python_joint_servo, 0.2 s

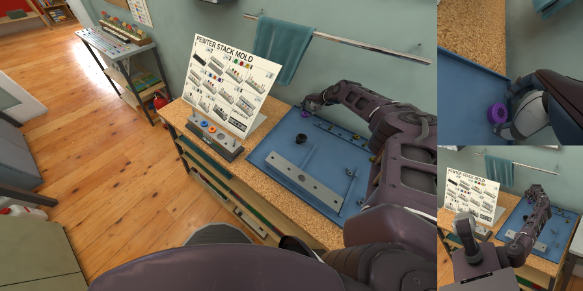R joints 85 50 -106 43 112 -36 -32, 636 -438 36, 5 -18 -98, 97 26 0, 38, tips 12 14 105, 20 65 106, 5 65 105, -8 34 55, -18 32 50. Torso joints 598. Base. Camera 123 -6 508, 57 -2 -82, -3 -100 0
arm.servo_j([1.479, 0.865, -1.850, 0.754, 1.948, -0.630, -0.557])
arm.gripper.move(0.038)
arm.move_thumb(0.012, 0.014, 0.105)
arm.move_index(0.020, 0.065, 0.106)
arm.move_middle(0.005, 0.065, 0.105)
arm.move_ring(-0.008, 0.034, 0.055)
arm.move_little(-0.018, 0.032, 0.050)
torso.move(0.598)
base.move(0.000, 0.000, 0.000)

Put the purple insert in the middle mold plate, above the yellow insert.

arm.servo_j([1.477, 0.865, -1.854, 0.756, 1.941, -0.621, -0.542])
arm.move_index(0.020, 0.064, 0.106)
arm.move_middle(0.005, 0.064, 0.105)
